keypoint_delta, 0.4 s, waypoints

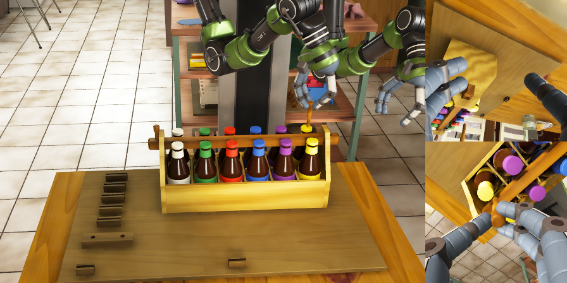R 236 554 1121, -5 100 3, -82 -6 57, 2, tips 0 -11 144, 12 9 146, -12 7 146. L 454 611 1170, -37 91 -19, 46 0 -89, 59, tips 0 39 145, 12 -38 147, -12 -38 147. Base. Camera 1599, 0 51 86, 100 0 0

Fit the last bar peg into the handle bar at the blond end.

R567514527495500506500500496t500513494i500488495m500488495 L500500500502500496498500504t500500500i500500500m500499500 B500500500
